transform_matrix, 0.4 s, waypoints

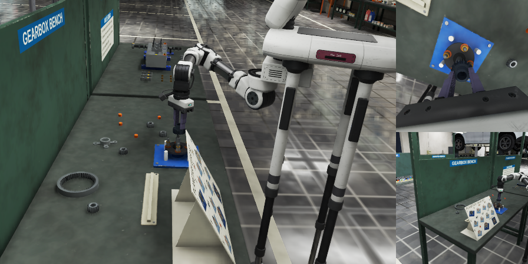R 533 226 148, 0 0 -100, 85 -53 0, 31. Base. Camera 88 1651 786, 23 -89 -41, -96 -28 7
matrix: 0.526 0.850 0.003 0.533 0.850 -0.526 -0.003 0.226 -0.001 0.004 -1.000 0.148; gripper: 0.031
base: 0.000 0.000 0.000

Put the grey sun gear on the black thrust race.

matrix: 0.527 0.850 0.005 0.532 0.850 -0.527 0.002 0.237 0.004 0.003 -1.000 0.141; gripper: 0.023
